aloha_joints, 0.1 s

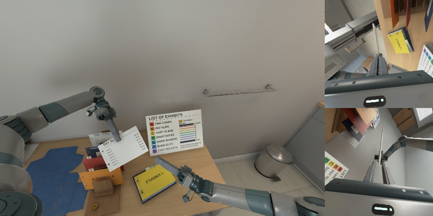R joints 54 20 -109 91 -128 -43 -129, 465 180 276, 8 96 29, -64 -17 75, 24. L joints 53 68 -57 89 126 -99 -39, 463 394 342, -39 -66 -64, 70 24 -67, 3. Torso joints 911. Base. Camera 138 34 852, 75 29 -59, 36 -93 0
[0.929, 1.195, -0.997, 1.546, 2.203, -1.727, -0.688, 0.03, 0.937, 0.351, -1.902, 1.581, -2.238, -0.758, -2.256, 0.19, 0.911, 0.000, 0.000, 0.000]

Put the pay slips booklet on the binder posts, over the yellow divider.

[0.918, 1.194, -1.023, 1.559, 2.269, -1.691, -0.697, 0.00, 0.940, 0.335, -1.885, 1.591, -2.255, -0.760, -2.293, 0.19, 0.912, 0.000, 0.000, 0.000]
